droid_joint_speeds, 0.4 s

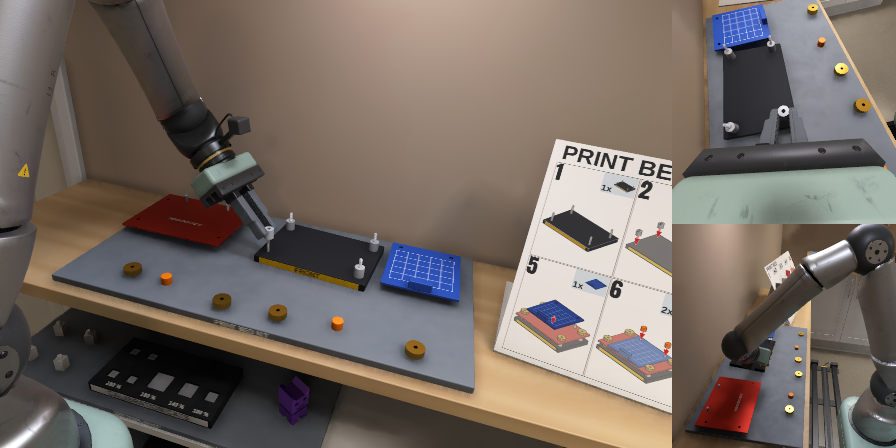R joints 9 20 17 119 -52 71 139, 437 -113 917, -14 -69 -71, -98 19 0, 14. Torso joints 424. Camera -142 -354 1261, 87 18 -46, 25 -96 9

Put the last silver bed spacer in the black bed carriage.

[-0.01, 0.05, -0.01, 0.02, -0.03, -0.04, 0.06, 1.00, 0.000]
